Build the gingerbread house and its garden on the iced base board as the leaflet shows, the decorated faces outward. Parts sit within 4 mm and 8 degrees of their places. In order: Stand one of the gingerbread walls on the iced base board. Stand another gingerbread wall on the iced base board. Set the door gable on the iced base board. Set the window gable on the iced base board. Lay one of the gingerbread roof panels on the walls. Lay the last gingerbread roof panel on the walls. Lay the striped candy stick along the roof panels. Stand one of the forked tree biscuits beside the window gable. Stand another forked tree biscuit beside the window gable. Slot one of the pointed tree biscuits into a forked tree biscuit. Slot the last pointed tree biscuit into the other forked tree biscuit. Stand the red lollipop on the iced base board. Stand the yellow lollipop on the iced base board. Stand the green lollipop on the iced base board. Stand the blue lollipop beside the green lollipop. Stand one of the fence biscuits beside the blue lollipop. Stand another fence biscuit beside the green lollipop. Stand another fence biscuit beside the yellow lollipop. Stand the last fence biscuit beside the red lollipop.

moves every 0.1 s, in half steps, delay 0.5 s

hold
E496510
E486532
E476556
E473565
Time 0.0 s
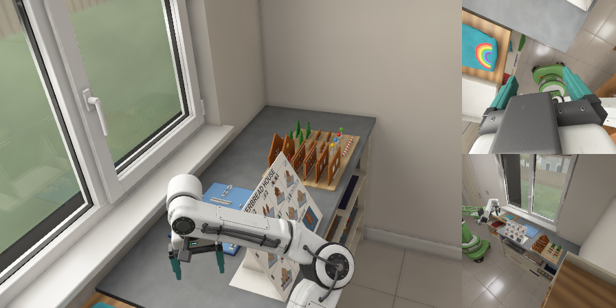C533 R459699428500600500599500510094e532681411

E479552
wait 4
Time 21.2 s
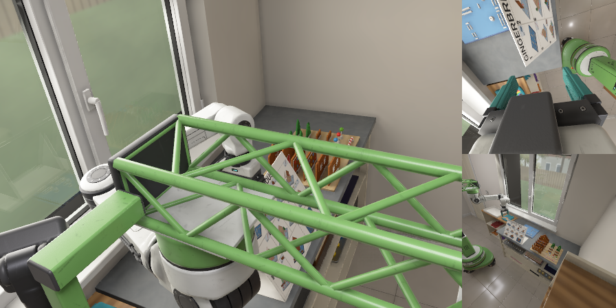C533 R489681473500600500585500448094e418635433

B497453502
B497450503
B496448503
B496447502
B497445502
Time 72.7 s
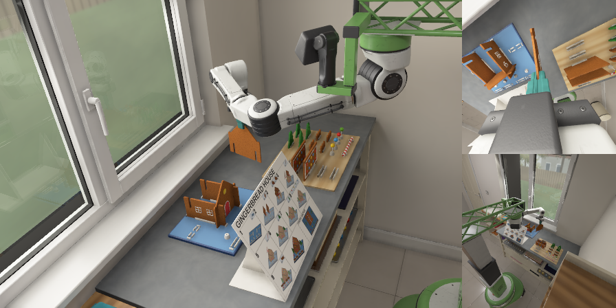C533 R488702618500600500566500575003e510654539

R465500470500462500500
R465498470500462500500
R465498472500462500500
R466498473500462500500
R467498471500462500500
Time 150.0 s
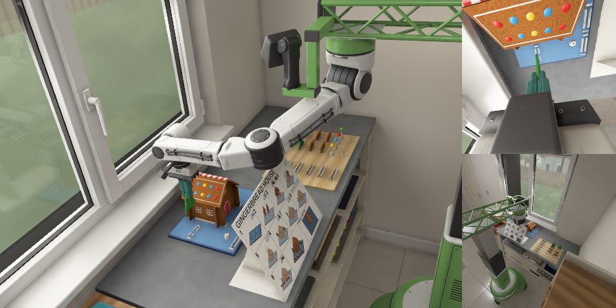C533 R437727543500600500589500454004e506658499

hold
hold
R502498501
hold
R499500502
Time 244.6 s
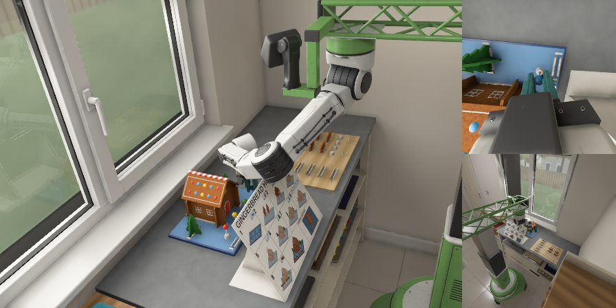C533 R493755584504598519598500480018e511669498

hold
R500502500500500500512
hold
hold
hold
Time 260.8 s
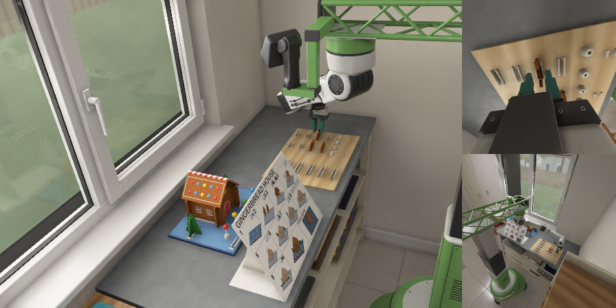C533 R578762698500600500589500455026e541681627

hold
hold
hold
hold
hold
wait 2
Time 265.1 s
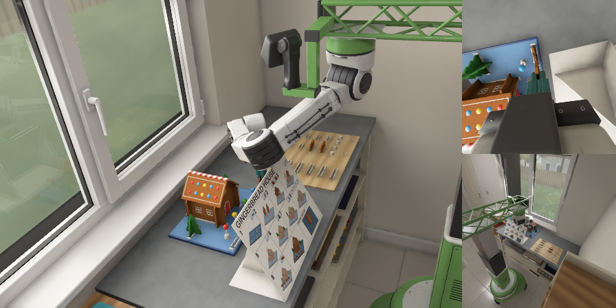C533 R503739576504600498589495454004e506658498

R500518500
hold
hold
hold
R500500500
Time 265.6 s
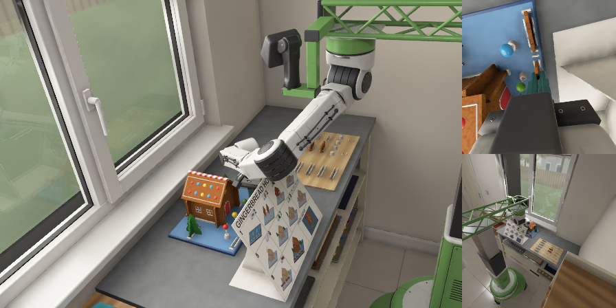C533 R495757565504600498589495454004e513665493

R500502500
R500506500
R500508500
R500508500
R502508501
R502508501
R500510500
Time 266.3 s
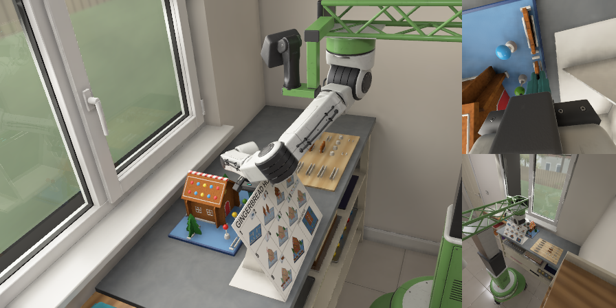C533 R495760564504600498589495455004e513666494

hold
hold
hold
R500502500500500500511
hold
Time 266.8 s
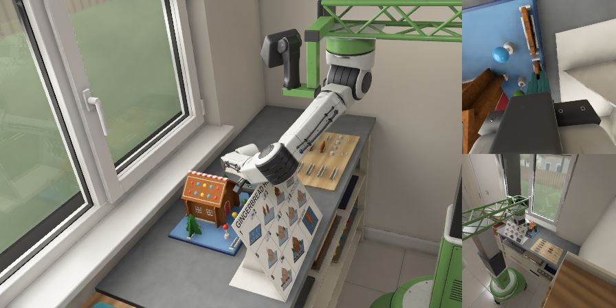C533 R495762565504600498589495455004e513668494

hold
hold
hold
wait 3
R502470501
R502440501500500500510
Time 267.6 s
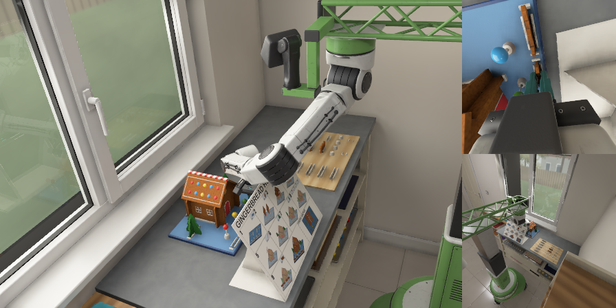C533 R495763564504600498589495455014e514668494

R499420502
R501416507e486446491
R507432523
R513456546
R522480575
R530494594
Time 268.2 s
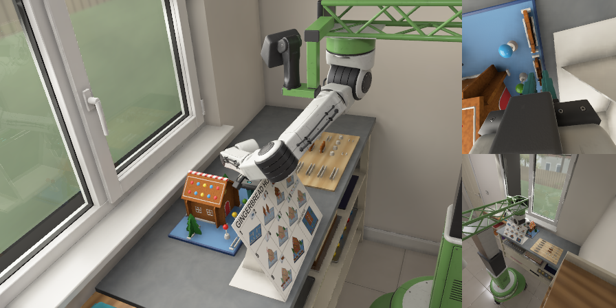C533 R495753565504600498589496455015e513662492

R537500604
R541500604
R545500601501500503500
R546500599e464528598
R551500598e471528602
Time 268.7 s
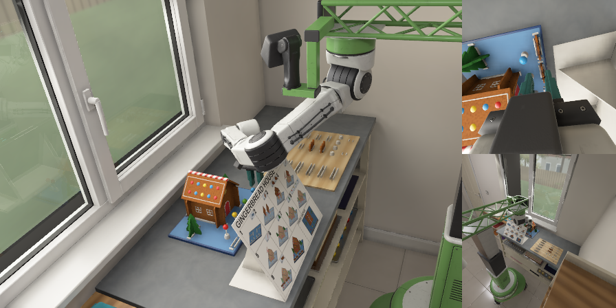C533 R500742580504600498589495455025e504660502

R554500595e479528603
R560498593502500501500e486526604
R562500592
R566500589502500501500
R568500586
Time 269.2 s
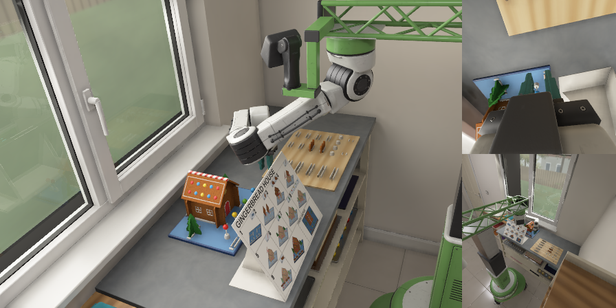C533 R512742607503600498589496455025e494669528

R574498582
R576498578501500503500e520514607
R578500577e525512605
R580500574e533512602
R584500569502500501500e539514599
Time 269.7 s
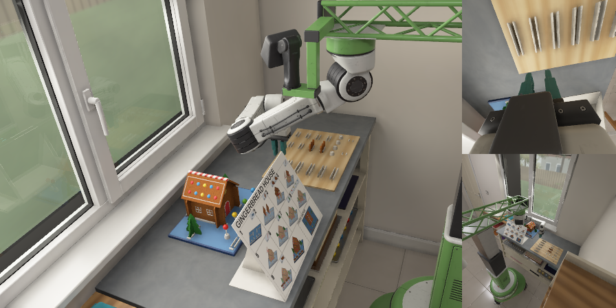C533 R527742629502600499589497455025e492675551

R587498568e545510595
R589500565e551508593
R591502561502500501500
R588510553
R577520543
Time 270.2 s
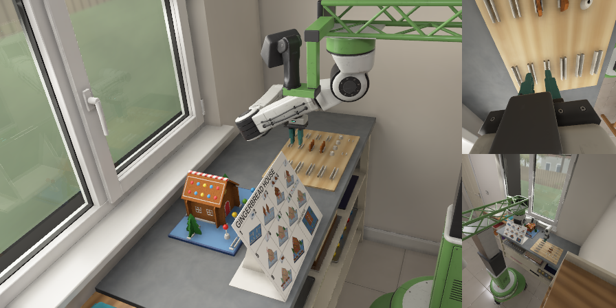C533 R550742651501600499589499455025e501680585

R554540530
R533554518502500501500
R514550507
R504534502
R500518500e501502498
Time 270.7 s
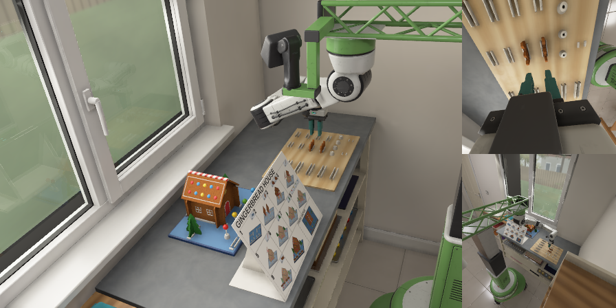C533 R573745666500600499589499455025e516683607

hold
hold
R500498500
R500502500
R500520500
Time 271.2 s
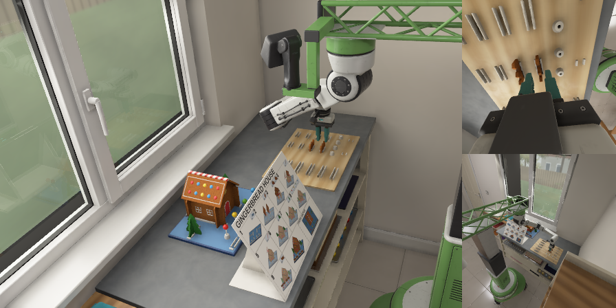C533 R578755668500600500589500455025e521687609

R500538500
R500540500
R501532498
R500518500
hold
hold
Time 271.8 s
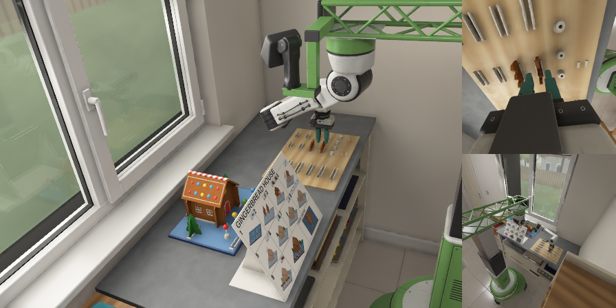C533 R578758668500600500589500455025e522687609

R501498498500500500474
hold
R500500500
hold
hold
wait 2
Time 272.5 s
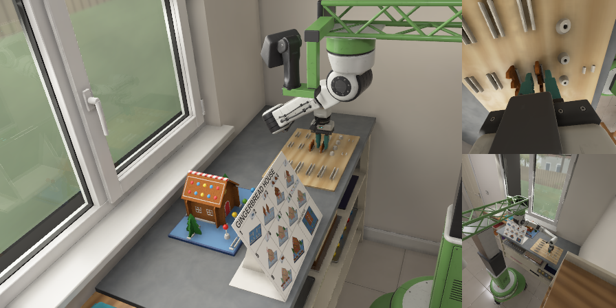C533 R578764668500600500589500455025e524690608

hold
hold
hold
R500478500
R499454497
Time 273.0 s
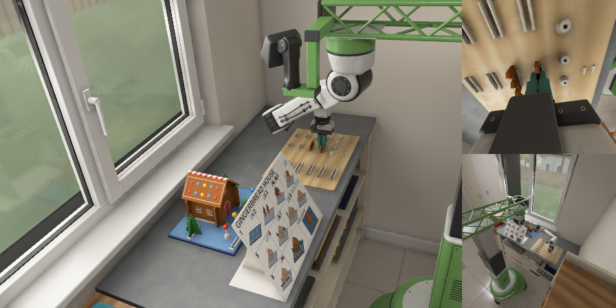C533 R578764669500600500589500455006e524690608

R488432492e471470500
R473424483e460466490
R449436467e448472466
R432458452498500499500e442484441
R418478439e438490421
R413492432498500499500e441492410
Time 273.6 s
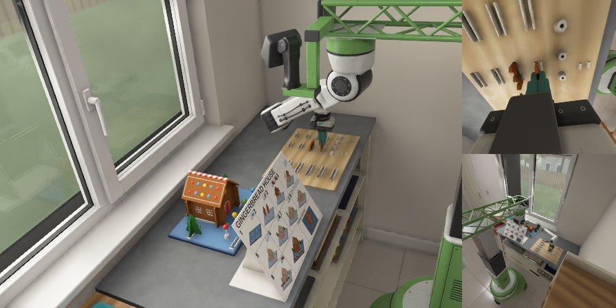C533 R577756668500600500589500455005e520687608

R412500429e446490403
R413500427498500499500e453488400
R415500424e459486396
R418500421498500499500e464482394
R421500420e471478393
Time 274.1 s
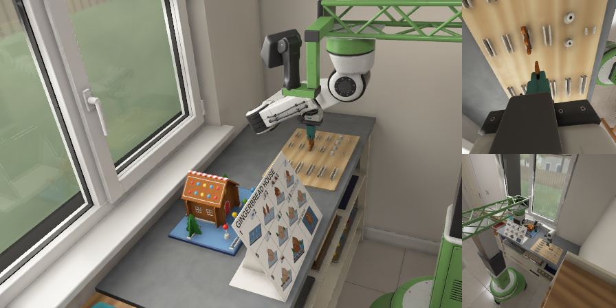C533 R561745656500600500589500455004e508683596

R422500418498500499500e478476392
R425498415e486474391
R429500413e493472390
R430500411498500499500
R432500410
